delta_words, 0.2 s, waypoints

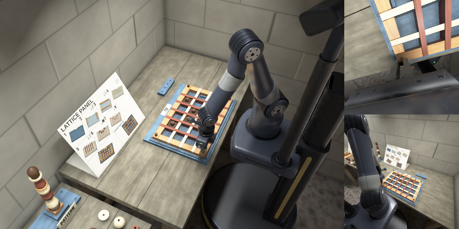R 141 1151 849, 0 100 0, 44 0 90, 12. Base. Camera 1227, 0 73 68, 100 1 0

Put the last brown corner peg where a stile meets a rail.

R down 5 tipaway 0 close 12
